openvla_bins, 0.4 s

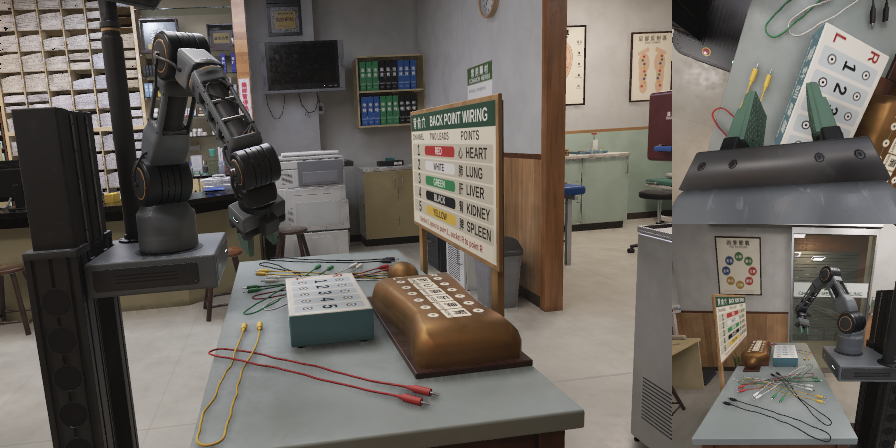R -156 34 1041, -8 71 70, 76 -41 51, 45. Base. Camera 390, -6 -98 -16

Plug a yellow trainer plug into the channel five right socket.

123 191 151 179 175 196 122 128 128 128
